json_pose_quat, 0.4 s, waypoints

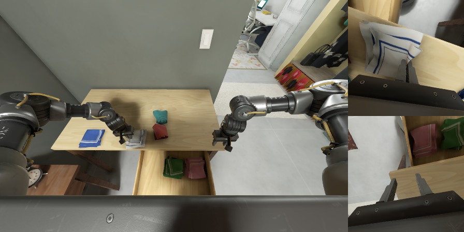R 408 -258 882, 0 0 -100, 0 100 0, 50. L 496 299 795, 9 -6 -99, -7 100 -7, 4. Base. Head 0 52. Camera 125 0 1504, 61 0 -79, 0 -100 0
{"right": {"position": [0.408, -0.258, 0.882], "rotation": [0.002, -0.001, 1.000, 0.002], "gripper": 0.050}, "left": {"position": [0.496, 0.299, 0.795], "rotation": [0.046, -0.037, 0.998, -0.032], "gripper": 0.004}, "base": [0.000, 0.000, 0.000], "head": [0.000, 0.909]}

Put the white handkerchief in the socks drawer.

{"right": {"position": [0.408, -0.259, 0.882]}, "left": {"position": [0.496, 0.293, 0.824], "rotation": [0.045, -0.037, 0.998, -0.032], "gripper": 0.000}}
